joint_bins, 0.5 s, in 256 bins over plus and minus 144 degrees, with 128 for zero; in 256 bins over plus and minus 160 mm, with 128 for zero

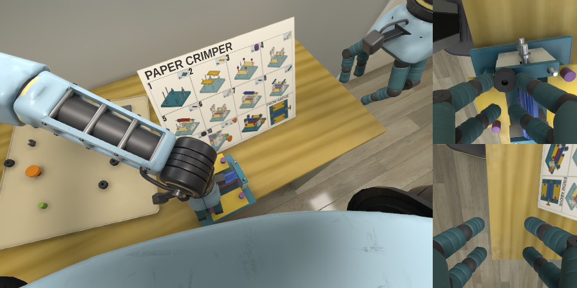R joints 101 91 -76 130 106 -109 28, 323 -343 305, 0 0 -100, 97 24 0, 40, tips 19 -28 131, 19 28 131, -19 28 131, -19 -28 132. L joints 99 9 -115 130 -101 63 126, 229 -18 97, 1 -8 -100, 100 7 0, 18, tips 19 17 131, 19 -17 130, -19 -12 129, -19 11 129. Torso joints 762. Base. Head -13 63. Camera 114 -16 601, 44 -10 -89, -22 -98 0

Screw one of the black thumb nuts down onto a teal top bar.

128 128 128 128 128 128 128 90 128 128 128 128 128 128 128 128 128 128 128 128 130 127 127 128 134 126 72 5 128 125 127 128 131 127 128 130 127 128 126 127 127 128 128 128 128 128
